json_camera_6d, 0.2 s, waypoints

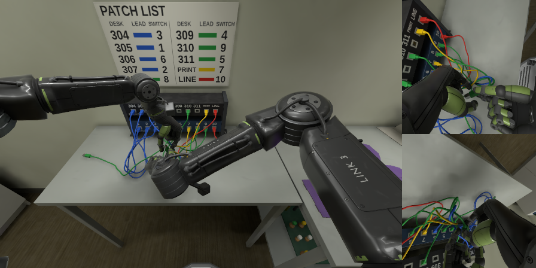R -115 69 530, -3 -54 84, -57 70 43, 1, tips 16 36 124, 17 59 125, 7 45 63, -10 43 56, -22 42 51. L -121 48 540, -25 90 34, -67 9 -74, 16, tips 15 -25 125, 15 -69 125, 6 -44 72, -10 -41 64, -21 -39 59. Base. Head 0 42. Camera 1350, 0 -75 -67
{"right": {"position": [-0.115, 0.069, 0.530], "rotation": [0.823, 0.467, 0.324, -0.567, 0.703, 0.429], "gripper": 0.001, "thumb": [0.016, 0.036, 0.124], "index": [0.017, 0.059, 0.125], "middle": [0.007, 0.045, 0.063], "ring": [-0.010, 0.043, 0.056], "little": [-0.022, 0.042, 0.051]}, "left": {"position": [-0.121, 0.048, 0.540], "rotation": [0.700, 0.415, -0.581, -0.668, 0.094, -0.738], "gripper": 0.016, "thumb": [0.015, -0.025, 0.125], "index": [0.015, -0.069, 0.125], "middle": [0.006, -0.044, 0.072], "ring": [-0.010, -0.041, 0.064], "little": [-0.021, -0.039, 0.059]}, "base": [0.000, 0.000, 0.000], "head": [0.000, 0.726]}

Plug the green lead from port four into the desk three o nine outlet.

{"right": {"position": [-0.116, 0.069, 0.529], "rotation": [0.825, 0.463, 0.324, -0.564, 0.706, 0.428], "gripper": 0.000, "thumb": [0.018, 0.053, 0.118], "index": [0.019, 0.044, 0.119], "middle": [0.007, 0.045, 0.062], "ring": [-0.010, 0.044, 0.056], "little": [-0.021, 0.041, 0.051]}, "left": {"position": [-0.119, 0.040, 0.537], "rotation": [0.700, 0.415, -0.581, -0.668, 0.094, -0.738], "gripper": 0.016, "thumb": [0.014, -0.025, 0.125], "index": [0.015, -0.068, 0.125], "middle": [0.006, -0.044, 0.074], "ring": [-0.010, -0.041, 0.065], "little": [-0.021, -0.039, 0.059]}, "base": [0.000, 0.000, 0.000], "head": [0.000, 0.726]}
